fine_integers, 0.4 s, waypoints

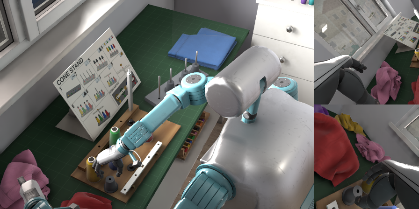R 503 166 822, 1 0 -100, 82 57 1, 42, tips 15 18 124, 24 75 125, 7 76 125. L 515 459 996, 34 -14 -93, -88 31 -36, 96, tips 15 12 123, 21 -106 124, 4 -106 125. Base. Camera -173 812 2034, 43 -59 -69, -81 -59 0
50257,16626,82208,14509,27821,101,4247,1502,1794,12448,2415,7507,12536,676,7575,12537,51521,45932,99613,-16735,23789,-4667,9600,1515,1199,12309,2121,-10568,12423,412,-10621,12529,0,0,0

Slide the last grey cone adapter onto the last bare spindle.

50424,16599,79196,14512,27823,93,3622,1502,2194,12448,2415,7107,12535,676,7175,12537,51524,45926,99609,-16736,23790,-4667,9600,1514,1199,12309,2122,-10568,12424,412,-10621,12529,0,0,0
